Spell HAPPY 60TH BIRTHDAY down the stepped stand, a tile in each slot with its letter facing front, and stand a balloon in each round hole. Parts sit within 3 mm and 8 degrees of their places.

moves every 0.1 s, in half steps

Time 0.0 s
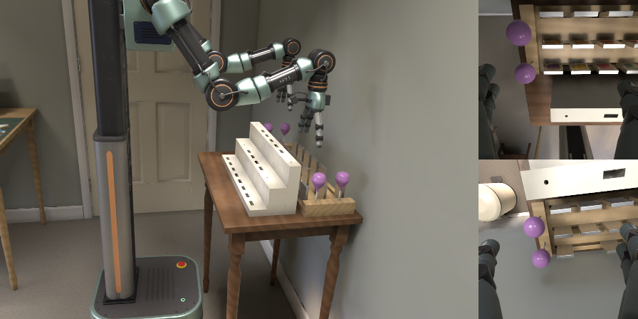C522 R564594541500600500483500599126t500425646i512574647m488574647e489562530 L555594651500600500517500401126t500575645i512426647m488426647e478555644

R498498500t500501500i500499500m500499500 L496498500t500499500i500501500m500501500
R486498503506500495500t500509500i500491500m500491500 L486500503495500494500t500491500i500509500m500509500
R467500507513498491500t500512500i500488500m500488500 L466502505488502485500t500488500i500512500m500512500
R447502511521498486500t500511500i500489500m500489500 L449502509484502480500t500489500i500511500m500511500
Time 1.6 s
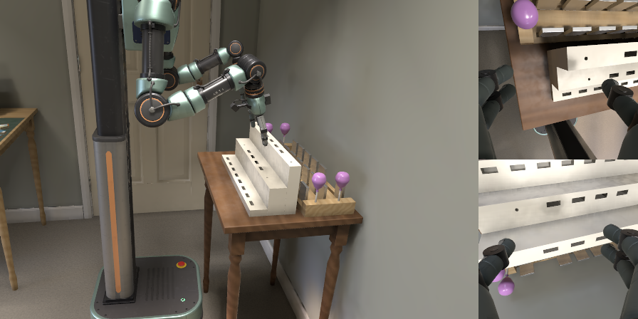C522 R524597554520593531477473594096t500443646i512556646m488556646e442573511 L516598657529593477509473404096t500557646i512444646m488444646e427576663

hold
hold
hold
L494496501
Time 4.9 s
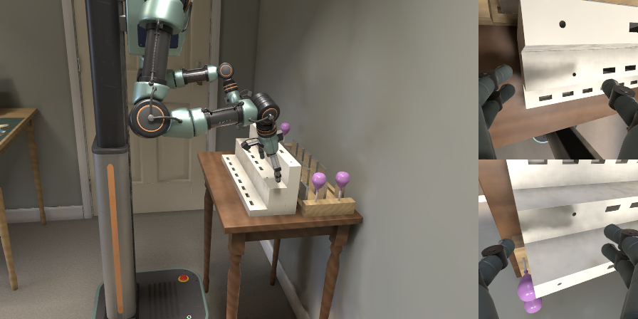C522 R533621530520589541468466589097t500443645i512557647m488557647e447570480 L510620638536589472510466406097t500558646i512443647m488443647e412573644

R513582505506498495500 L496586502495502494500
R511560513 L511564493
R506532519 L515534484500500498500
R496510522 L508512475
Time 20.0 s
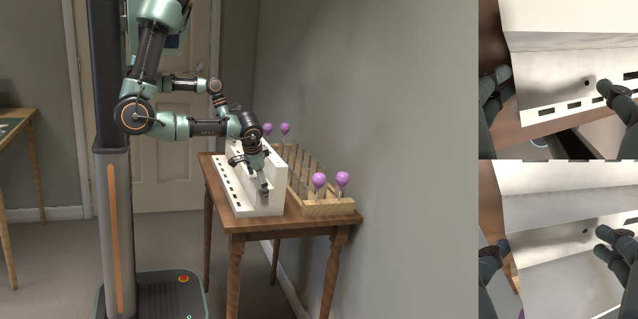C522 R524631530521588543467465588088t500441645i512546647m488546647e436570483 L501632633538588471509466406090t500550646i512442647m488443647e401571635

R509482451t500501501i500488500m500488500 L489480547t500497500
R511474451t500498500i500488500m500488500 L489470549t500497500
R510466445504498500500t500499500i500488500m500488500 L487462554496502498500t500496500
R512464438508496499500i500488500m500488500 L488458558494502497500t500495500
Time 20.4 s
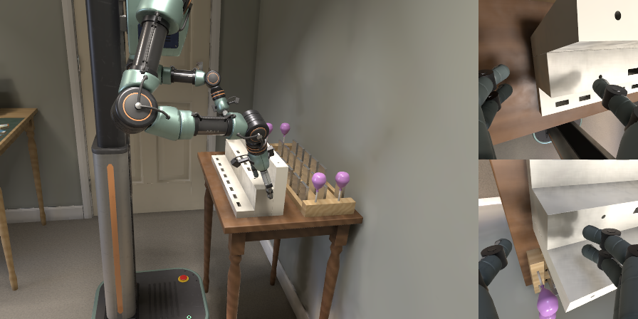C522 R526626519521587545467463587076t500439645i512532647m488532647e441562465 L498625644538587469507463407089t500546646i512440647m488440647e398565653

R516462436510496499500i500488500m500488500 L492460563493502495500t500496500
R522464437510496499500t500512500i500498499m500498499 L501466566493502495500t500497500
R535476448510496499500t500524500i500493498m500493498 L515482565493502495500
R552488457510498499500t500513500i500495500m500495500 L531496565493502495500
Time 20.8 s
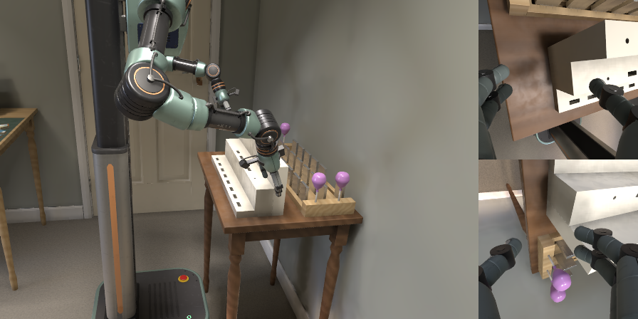C522 R533620506520583552464457583051t500455646i512524646m488524646e451546447 L500619658541584464505459409086t500543646i512440647m488440647e398552675

R564504473510498499500t500513500i500497501m500497501 L542510558496504496500t500499500
R567516487510496499500t500512500i500498501m500498501 L548518553496504496500t500506500
R568522497510496499500 L549520549493502495500t500503500i500506501m500506501
R566524501510496499500t500512500 L547520549493502495500t500506500i500503500m500503500
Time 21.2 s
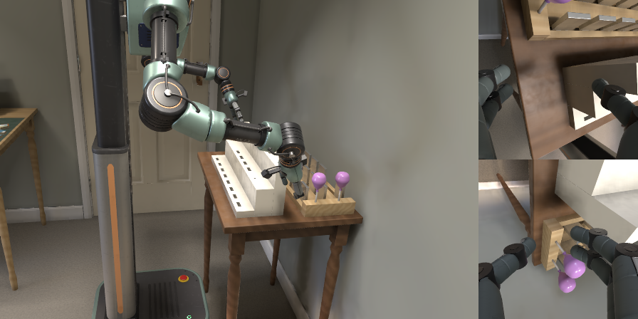C522 R548623504519579559462451578036t500468646i512521647m488521647e460554454 L511623670542581459501454411087t500546646i512442647m488443647e409557675

R565526505508496499500i500498500m500498500 L547524547496502496500t500496500i500510500m500511500
R561530510508496501500t500513496i500490497m500490497 L549526545496502496500t500495500i500510500m500510500
R552538519508498501500t500504500i500501500m500501500 L550532535496502496500i500511500m500511500
R545544530508498499500t500505499i500498500m500498500 L551542523496502496500i500511500m500511500
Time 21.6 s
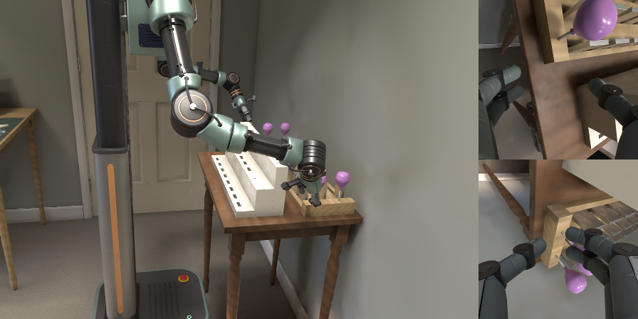C522 R561631508516574565460445573022t500478645i512517646m488517646e474563469 L522630678544577454498450413071t500542646i512453647m488454647e426562672

R530548537508496499500t500500501i500505501m500505501 L542550502496502496500t500498500i500511500m500511500
R517550545508496499500t500500501 L537554484493502495500t500497500i500511500m500511500
R506546542508498501500 L528550475496502496500t500493500i500512500m500512500
R502538536506498501500 L519542472498502498500t500489500i500512500m500512500
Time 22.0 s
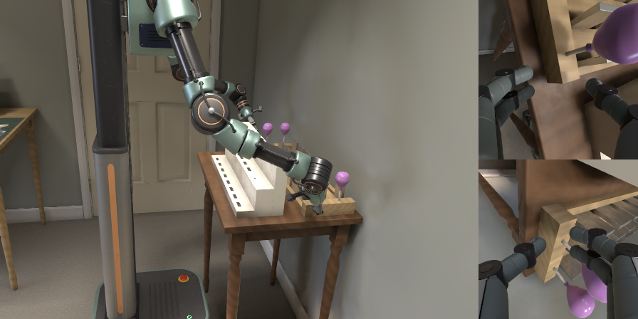C522 R565642517514570570458440568025t500478646i512520646m488520646e485565481 L530642675545574450495446416053t500538646i512467647m488468647e441564666

R501528530 L513530475t500488500i500512500m500512500
R499520526 L510522479t500488500i500506500m500506500
R496510524 L508512477t500494500i500505500m500504500
R494504525 L506504475t500496499i500504499m500504499
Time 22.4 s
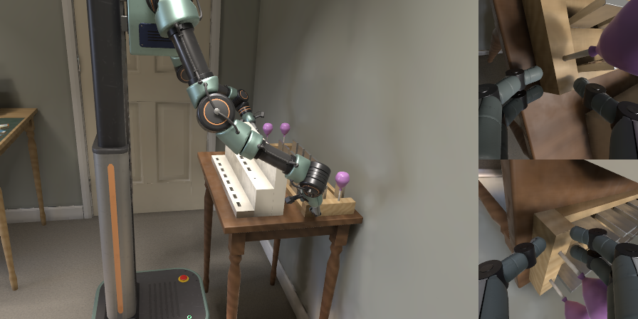C522 R565646522514569571458439568025t500478646i512521646m488521646e488566487 L533646671545574450495446416033t500526646i512475647m488476647e446565663

R492500525 L504500476t500488496i500512497m500511497
R492498521 L504498478t500499500i500501500m500501500
R492498521 L504498479
R492500525502500500500t500503499 L504498476498500498500m500498501
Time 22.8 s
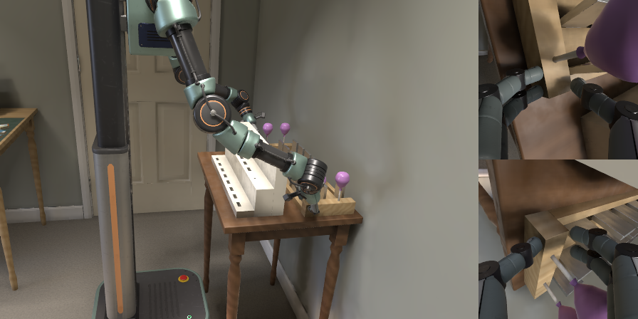C522 R564646525514570570458441569029t500474646i512521646m488521646e485567488 L533646667545575451495447415029t500522645i512476647m488476647e445567661

R492502521t500505499 L502500476i500501500
R490502517t500508499 L500502478
R487502511t500509499 L496504476i500506499m500506499
R481504506t500511498 L491504475i500508499m500508499
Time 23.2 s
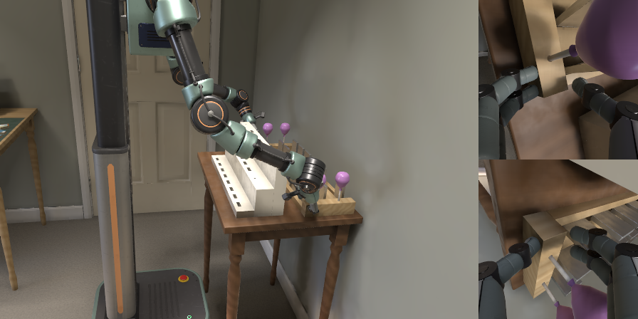C522 R564645526515570569458441569031t500472646i512521646m488521646e484568488 L533646666546575452495448415036t500524645i512470647m488470647e443568660

R474504503t500512498 L485506469i500510499m500510499
R472500497t500514498 L478504466i500512498m500512498
R471500495t500515497 L474502462i500514498m500513498
R474500497t500515497 L476502464i500515498m500515498
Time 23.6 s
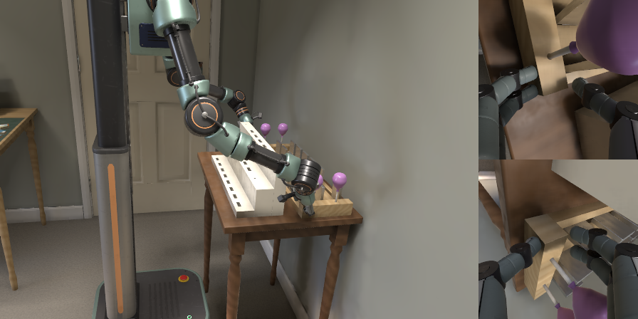C522 R560646523515571569458441569030t500473646i512521646m488521646e480568485 L529646663546575452495449414037t500524646i512470647m488470647e437569659

R476498500t500516497 L482502466i500516497m500516497
R480498502t500517496 L487502469i500517497m500517497
R482500506t500518496 L491502473i500518497m500518497
R487498511 L493500475i500519496m500518496
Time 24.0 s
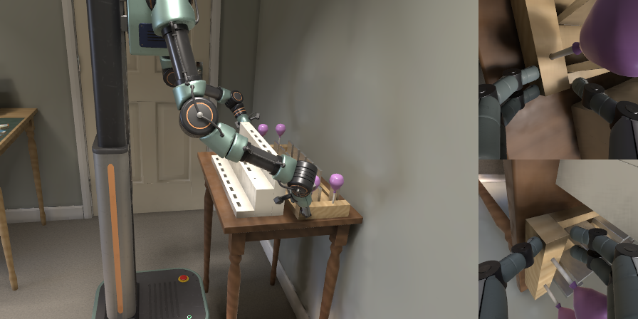C522 R557646520515571569458441569029t500474647i512521646m488521646e477568482 L527646661546575453495449414034t500524646i512472647m488472648e434570658

R489498513t500518495 Li500519496m500519496
Rt500519495 L498500476i500519495m500519495
Li500520495m500520495
Rt500520494 Li500520495
